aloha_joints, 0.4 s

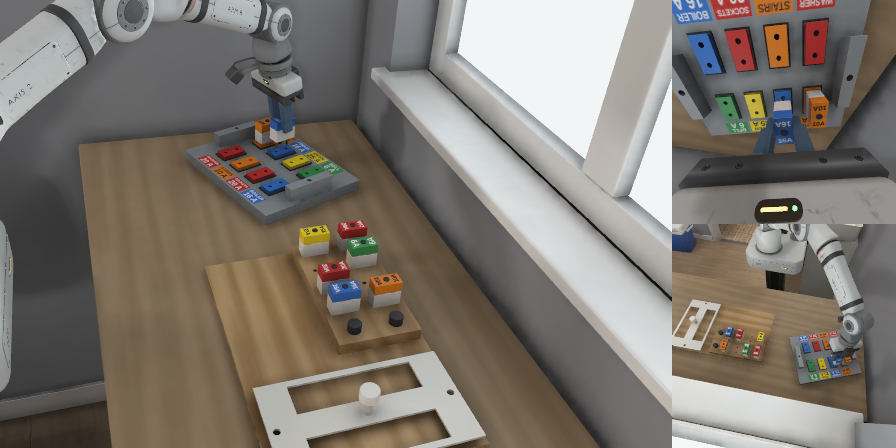R joints -36 62 51 -3 57 17, 685 439 93, 16 6 -98, -35 94 0, 23. Torso joints 503. Camera 309 -837 776, 31 76 -57, 94 -32 7
[-0.627, 1.087, 0.894, -0.058, 0.993, 0.293, 0.21, 0.503]

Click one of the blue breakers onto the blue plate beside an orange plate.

[-0.629, 1.082, 0.936, -0.065, 0.937, 0.301, 0.00, 0.503]
